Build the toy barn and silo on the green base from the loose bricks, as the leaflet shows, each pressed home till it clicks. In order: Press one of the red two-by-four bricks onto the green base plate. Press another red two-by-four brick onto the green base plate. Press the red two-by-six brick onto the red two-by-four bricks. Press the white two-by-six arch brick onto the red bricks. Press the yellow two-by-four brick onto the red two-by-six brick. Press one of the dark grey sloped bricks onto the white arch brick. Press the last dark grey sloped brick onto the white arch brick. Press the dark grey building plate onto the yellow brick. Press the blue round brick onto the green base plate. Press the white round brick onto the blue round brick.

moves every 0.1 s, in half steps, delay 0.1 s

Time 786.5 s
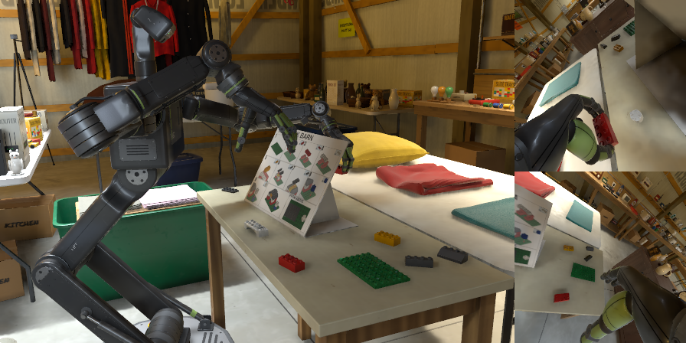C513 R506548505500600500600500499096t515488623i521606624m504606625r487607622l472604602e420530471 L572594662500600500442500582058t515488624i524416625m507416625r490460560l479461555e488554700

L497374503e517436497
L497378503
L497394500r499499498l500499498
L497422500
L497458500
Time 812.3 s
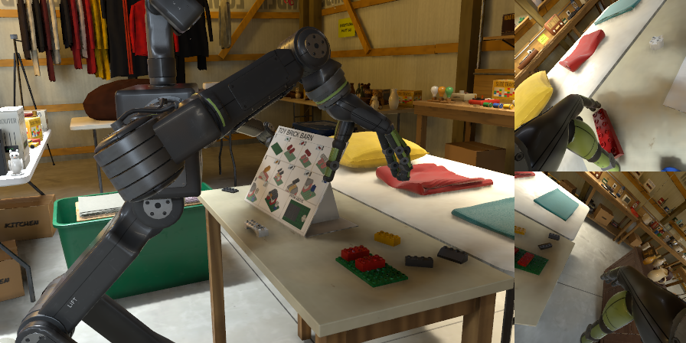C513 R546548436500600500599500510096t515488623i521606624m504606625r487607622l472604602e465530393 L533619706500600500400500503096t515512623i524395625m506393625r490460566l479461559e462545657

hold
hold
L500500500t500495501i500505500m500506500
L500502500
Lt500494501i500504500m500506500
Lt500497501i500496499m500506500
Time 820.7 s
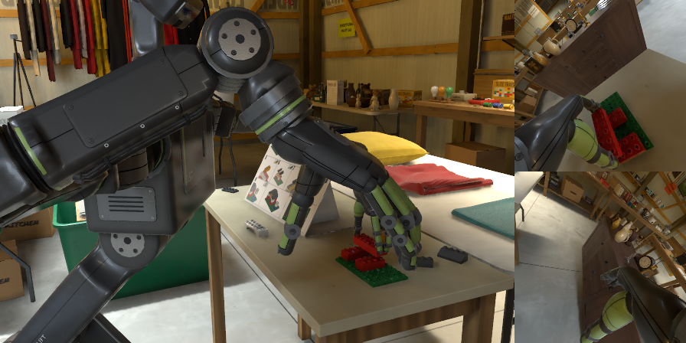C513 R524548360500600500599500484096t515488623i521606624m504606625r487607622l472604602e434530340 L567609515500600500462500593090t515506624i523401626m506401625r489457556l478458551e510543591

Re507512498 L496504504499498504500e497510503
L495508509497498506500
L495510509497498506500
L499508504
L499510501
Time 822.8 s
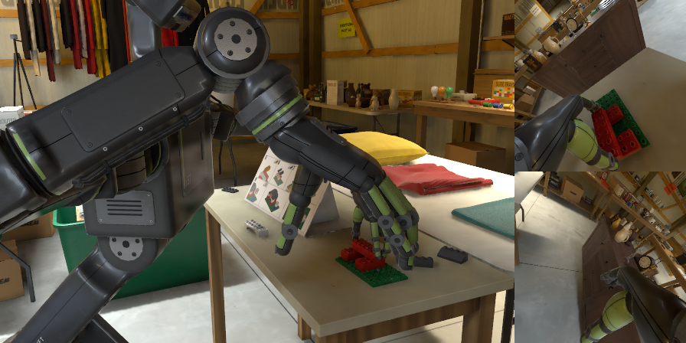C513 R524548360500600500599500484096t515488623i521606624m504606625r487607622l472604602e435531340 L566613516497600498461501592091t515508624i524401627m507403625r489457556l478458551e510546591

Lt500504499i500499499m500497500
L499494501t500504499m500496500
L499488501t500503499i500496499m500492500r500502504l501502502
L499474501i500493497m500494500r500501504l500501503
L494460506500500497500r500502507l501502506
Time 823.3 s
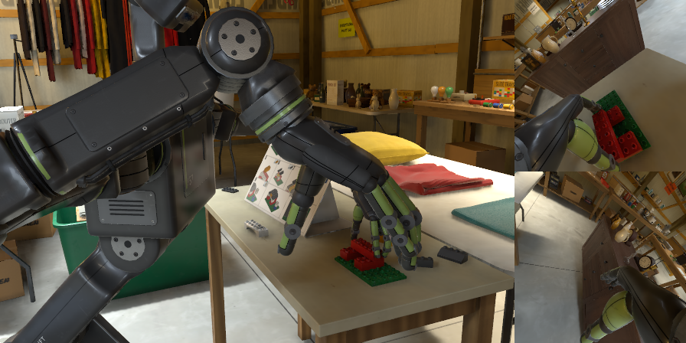C513 R524548360500600500599500484096t515488623i521606624m504606625r487607622l472604602e435531340 L566612516496600498461500592096t515513623i524402627m507397625r490458557l478459552e510546591

L467462529t500499500
L436470552501498499500r500500504l500500503
L418480568r500500502l500500502
L412490574500496500500r500500502
L411496575500496500500
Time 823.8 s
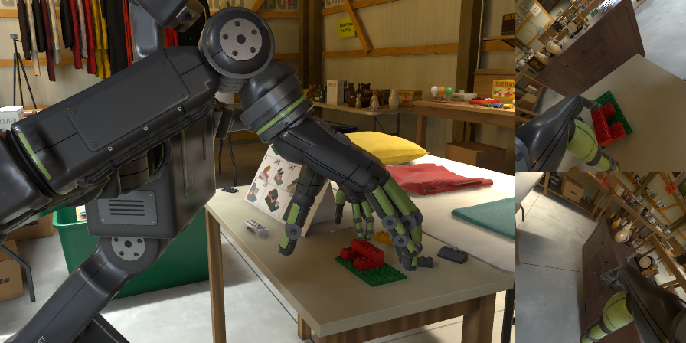C513 R524548360500600500599500484096t515488623i521606624m504606625r487607622l472604602e435531340 L555604526498600499460500592096t515512623i523399626m507394625r490459564l478460558e495540600

L411498575r500500501l501500501
L412500574500498500500e386458515
L412502574500496500500e383460504
L412504574500496500500e384464494
L412506574501496501500
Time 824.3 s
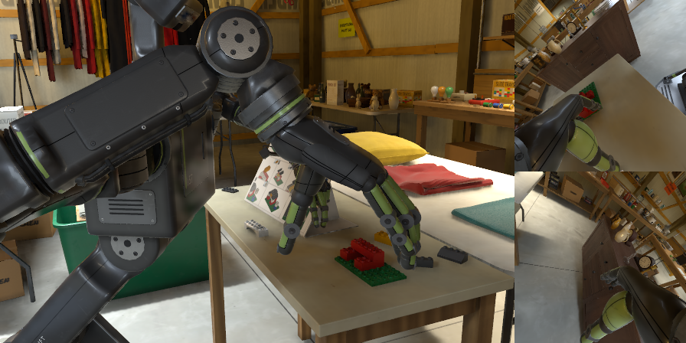C513 R524548360500600500599500484096t515488623i521606624m504606625r487607622l472604602e435531340 L530604547499600499457501590096t515512623i523399626m507394625r490460566l479461559e463528605

L415508574
L415510574501498501500
L415516574501496499500
L419522570
L437526554501498501500
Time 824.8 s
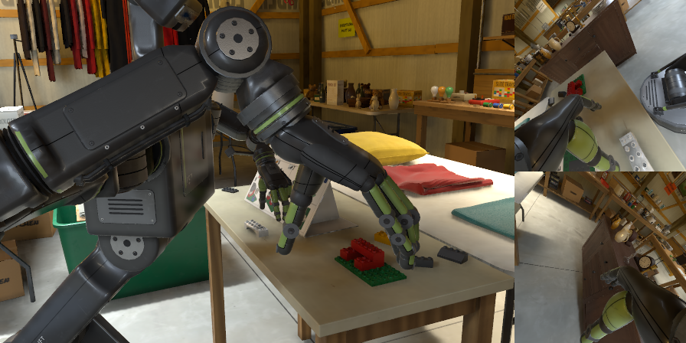C513 R524548360500600500599500484096t515488623i521606624m504606625r487607622l472604602e435531340 L506606567500600499454501589096t515512623i523399626m507394625r490460566l479461559e434521598

L461528535
L483520517501500501500
hold
L501500501
hold
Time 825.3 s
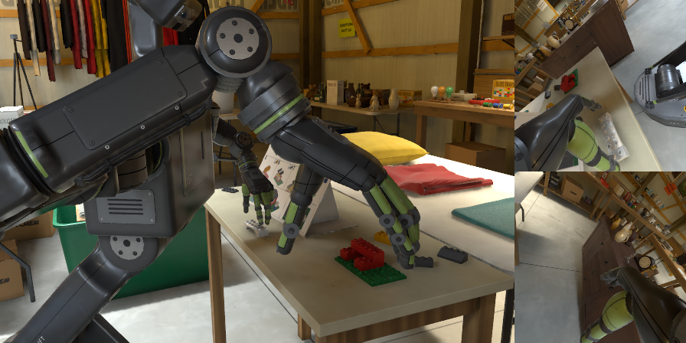C513 R524548360500600500599500484096t515488623i521606624m504606625r487607622l472604602e435531340 L496612576500600500453500588096t515512623i523399626m507394625r490460566l479461559e427522595

hold
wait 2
L501506501
L501514501500498500500
L501524501
L501530501
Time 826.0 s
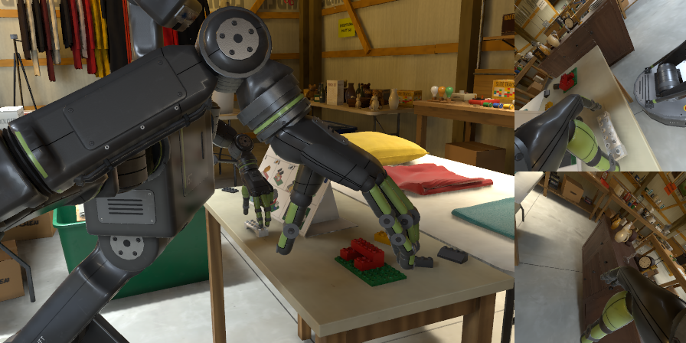C513 R524548360500600500599500484096t515488623i521606624m504606625r487607622l472604602e435531340 L496614576500600500452500588096t515512623i523399626m507394625r490460566l479461559e427523595

L503528500
L503520500
L501510501
hold
hold
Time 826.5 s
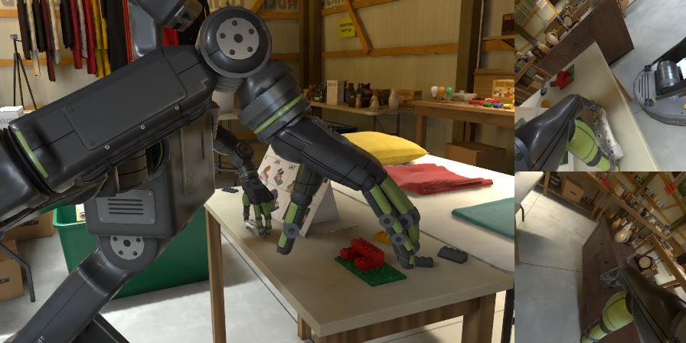C513 R524548360500600500599500484096t515488623i521606624m504606625r487607622l472604602e435531340 L496620576500600500452500588096t515512623i523399626m507394625r490460566l479461559e429526597

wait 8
L501502499t500489502i500502500m500506500
L501504499i500502500
Lt500495501i500499499m500506500
L503498500i500496499m500506500
L503482500m500506500
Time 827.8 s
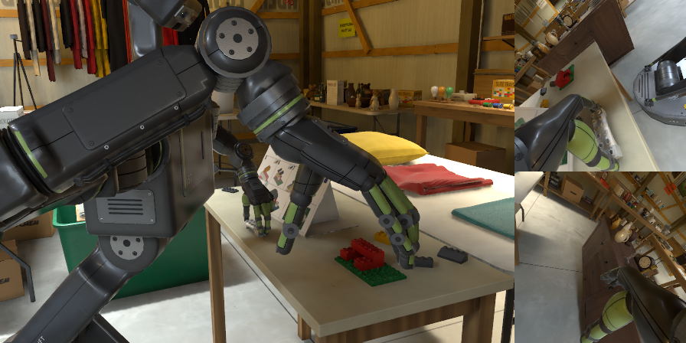C513 R524548360500600500599500484096t515488623i521606624m504606625r487607622l472604602e435531340 L496620576500600500452500588094t515509623i523400626m507400625r490460566l479461559e429526597

L503460497t500495501i500498499m500501500
L512444487t500482503i500505502m500507501r500500499l500500499
L526440473500502500500t501468502i500513503m500514500r500500497l500500497
L551450449t501460500i499517503m499521499
L572464428500504500500t501462500i499517503m499522499r500500497l501500497
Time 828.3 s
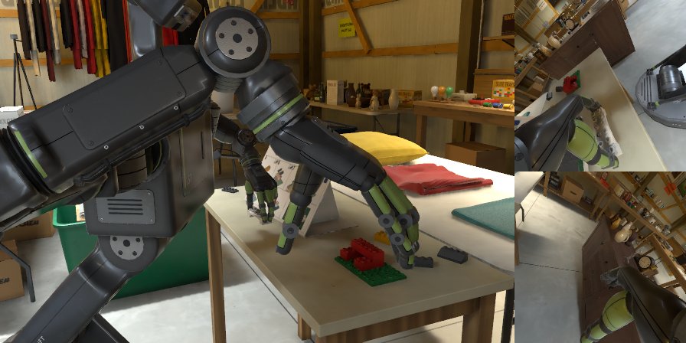C513 R524548360500600500599500484096t515488623i521606624m504606625r487607622l472604602e435531340 L500608572500600500453500588091t515505624i524399626m507399625r490460564l479461558e428521595

L583476416500506500500t501463499i499518503m500523499r500500497l501499498
L586484413l501499498
L584488415499504501500r500499497l500500498e607526530
L584490415499504499500e612538522
L584492415499504499500t500462499i499517503r500499497l500500498e618542513
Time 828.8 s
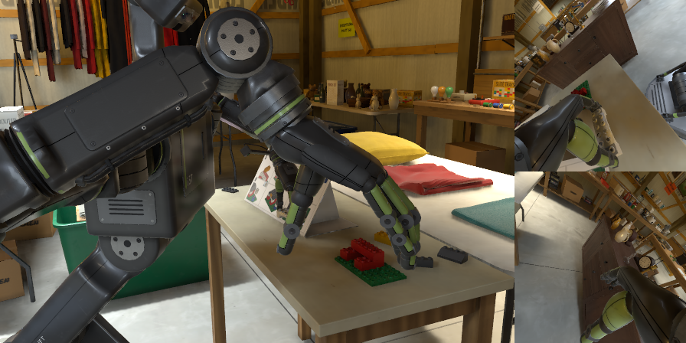C513 R524548360500600500599500484096t515488623i521606624m504606625r487607622l472604602e435531340 L522603549499600500457499590090t515505624i523399626m507400625r490459560l479460554e452523604

L584494415500504500500e622548503
L584498415500504500500
L583500413499504499500r500499498l500499499
L583504413
L579508418500504497500
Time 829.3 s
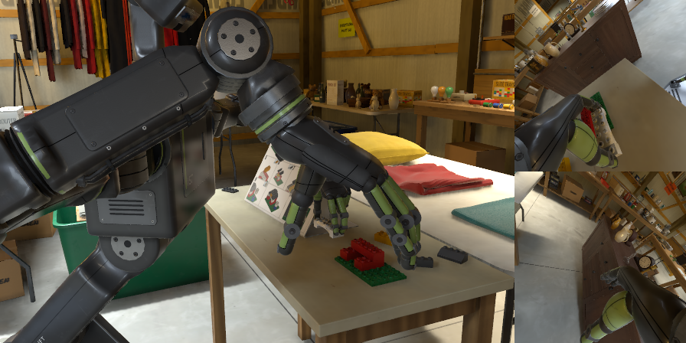C513 R524548360500600500599500484096t515488623i521606624m504606625r487607622l472604602e435531340 L545602525499600500461500592090t514505624i523399626m507400625r490458557l478459552e485536603

L562514438r500499499l500499499
L539520462500502500500
L517514483
hold
hold
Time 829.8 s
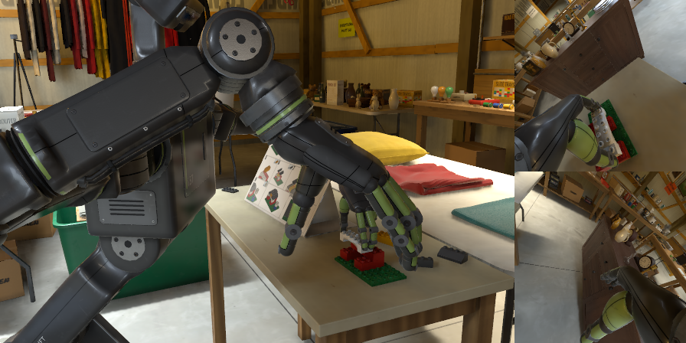C513 R524548360500600500599500484096t515488623i521606624m504606625r487607622l472604602e435531340 L558606513499600500463500593090t514505624i523399626m507400625r490457556l478458551e505545594

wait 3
Lt502463499
L500500503
hold
hold
L499498501
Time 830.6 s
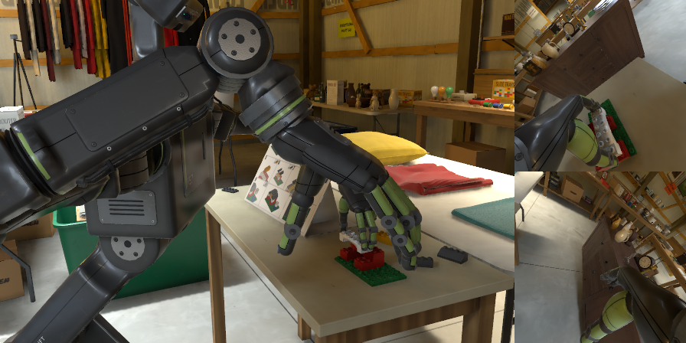C513 R524548360500600500599500484096t515488623i521606624m504606625r487607622l472604602e435531340 L557606513500600500463500593090t515505624i523399626m507400625r490457556l478458551e505545594

hold
L499502501499500501500
L499510504497498506500
L500518506499498507500e506498497
L502522504499500504500
L504518501
L506512503
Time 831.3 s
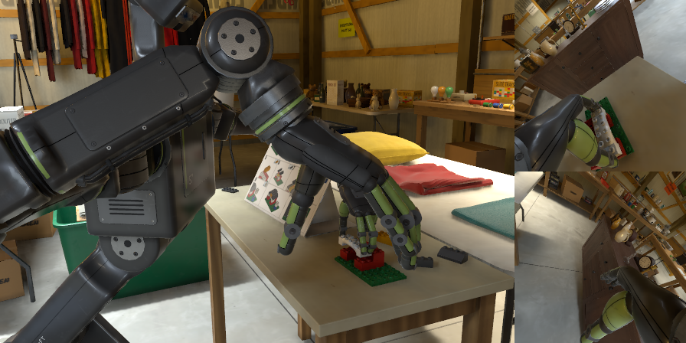C513 R524548360500600500599500484096t515488623i521606624m504606625r487607622l472604602e435531340 L557610514496600499462500592090t515505624i523399626m507400625r490457556l478458551e505545594

L506504503
L503504503
L501506501
L500508500
hold
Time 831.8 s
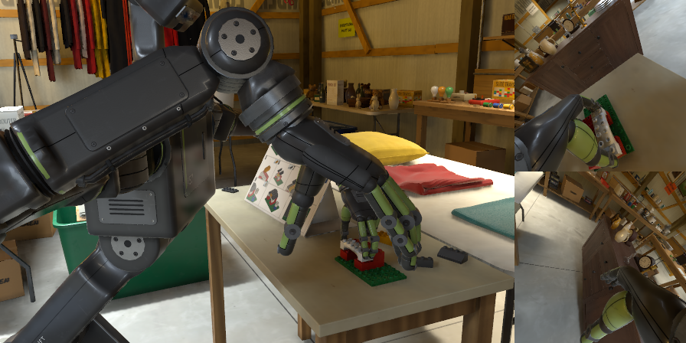C513 R524548360500600500599500484096t515488623i521606624m504606625r487607622l472604602e435531340 L559613514496600499462500593090t515505624i523399626m507400625r490457556l478458551e506546593

L499504501
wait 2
L499508501
L499512501
L499516501
L499522501
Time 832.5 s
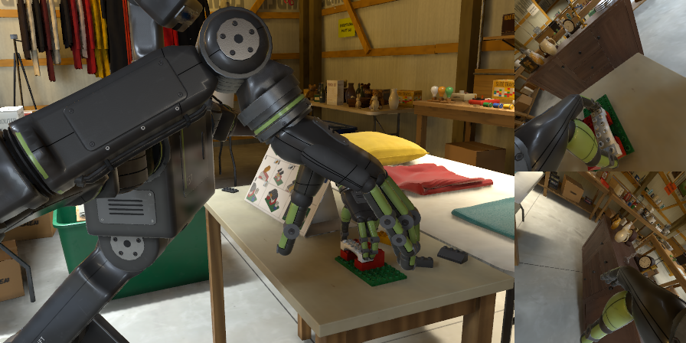C513 R524548360500600500599500484096t515488623i521606624m504606625r487607622l472604602e435531340 L559613514496600498462500592090t515505624i524400626m507401625r490457556l478458551e506546593

L499522501
L497520503t502460500m499519500
L497522503
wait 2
L497510503t501480502i500508502m500510500
L497500503t500499500i501500500m500500501
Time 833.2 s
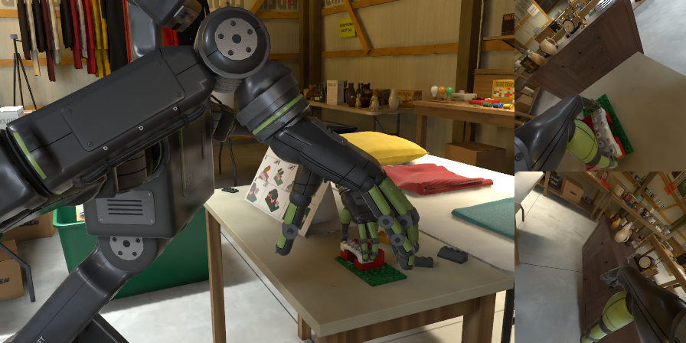C513 R524548360500600500599500484096t515488623i521606624m504606625r487607622l472604602e435531340 L559614514497600498462500592090t515506624i523400626m506401625r490457556l478458551e506547593

L499498501t500503500i500498500m500498500
L499498501t500504500i500498500m500496500
L499494501t500505499i500498499m500494500r500501502l500501501
L499488501i500497499r500502506l501503503
L499472501r500502506l500501504
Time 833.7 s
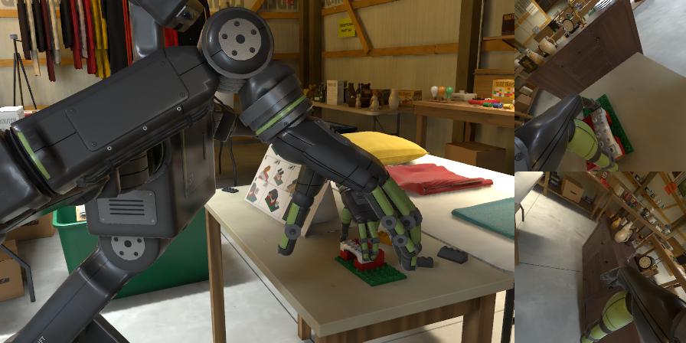C513 R524548360500600500599500484096t515488623i521606624m504606625r487607622l472604602e435531340 L558613514496600499462500593096t515511623i524397625m507396625r490457556l478458551e506546593

L502458504501496499500r500503504l501501503
L513460518501472499500r500500504l500499504
L526472533500448500500l501501504
L533482540499436499500r500499503l501501504
L535488545500434497500t500499500r500500502
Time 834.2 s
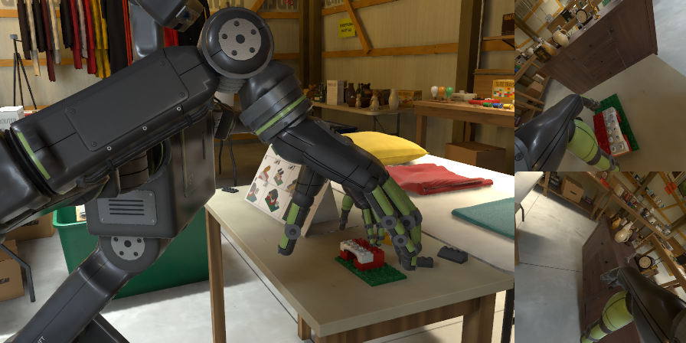C513 R524548360500600500599500484096t515488623i521606624m504606625r487607622l472604602e435531340 L561605518497600499444499583096t515513623i524394624m507393625r490460564l478460557e503543596

L533494543501434499500l500500501
L535496542501434499500
L533500540501434499500
L533502540500434500500
L535502542500434500500e520506488
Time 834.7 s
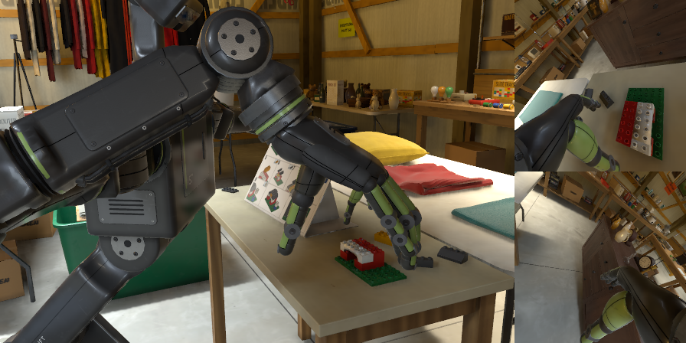C513 R524548360500600500599500484096t515488623i521606624m504606625r487607622l472604602e435531340 L571604530499600498406500535096t515512623i524394624m507393625r490460566l479461559e500543597

L535504542503434500500e529504484
L535506542503432500500e532512481
L533510540501434501500e533520477
L533514540501434501500e536520474
L532520539503436500500e539518471
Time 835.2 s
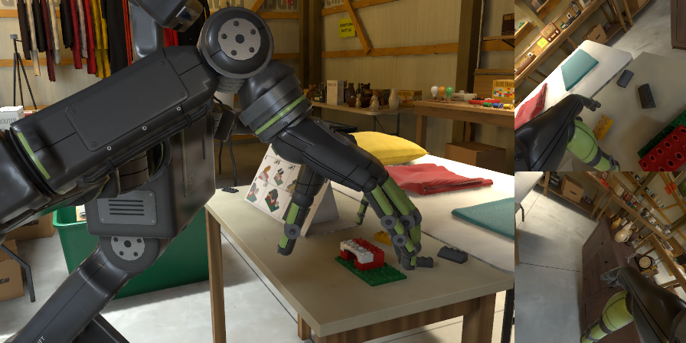C513 R524548360500600500599500484096t515488623i521606624m504606625r487607622l472604602e435531340 L581605541500600499404500473096t515512623i524394624m507393625r490460566l479461559e507545593

L525526532503448500500
L517530522501464501500
L507520513500480500500
hold
L499498501
